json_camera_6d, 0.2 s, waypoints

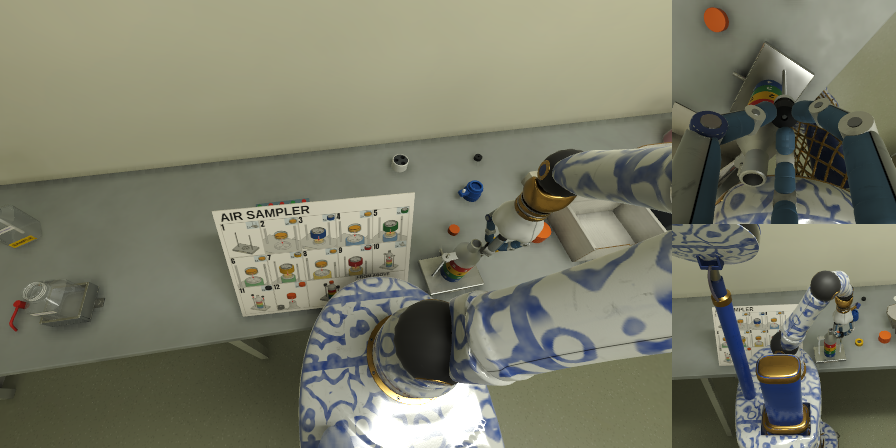R 359 46 687, 0 50 87, 23 84 -48, 17, tips 0 -16 146, 15 8 146, -14 9 146. Base. Head -6 60. Camera 782, 0 -50 -87
{"arm": {"position": [0.359, 0.046, 0.687], "rotation": [0.972, -0.203, 0.114, 0.233, 0.843, -0.484], "gripper": 0.017, "thumb": [0.000, -0.016, 0.146], "index": [0.015, 0.008, 0.146], "middle": [-0.014, 0.009, 0.146]}, "base": [0.000, 0.000, 0.000], "head": [-0.104, 1.049]}

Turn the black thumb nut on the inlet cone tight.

{"arm": {"position": [0.359, 0.044, 0.684], "rotation": [0.991, -0.114, 0.063, 0.130, 0.860, -0.493], "gripper": 0.015, "thumb": [0.000, -0.015, 0.147], "index": [0.014, 0.008, 0.147], "middle": [-0.013, 0.007, 0.147]}, "base": [0.000, 0.000, 0.000], "head": [-0.104, 1.049]}
